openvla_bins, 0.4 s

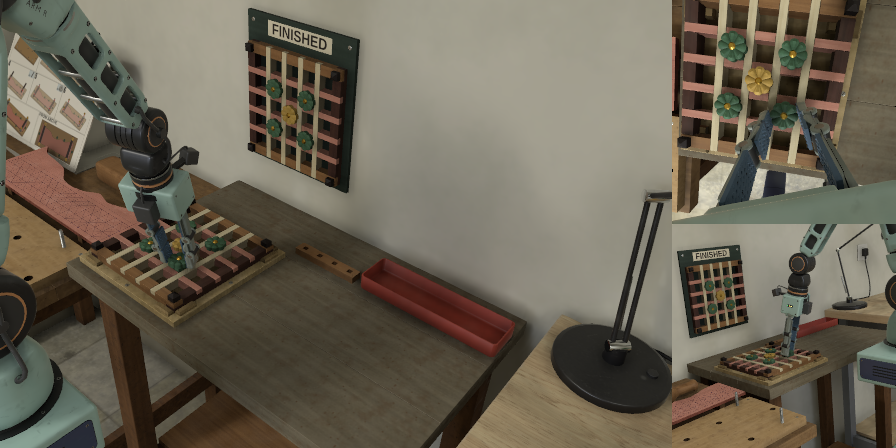R -279 51 1112, 2 68 73, 96 19 -21, 38. Base. Camera 725, 5 -84 -55

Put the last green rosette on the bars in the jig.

128 133 131 128 128 128 55 128 128 128
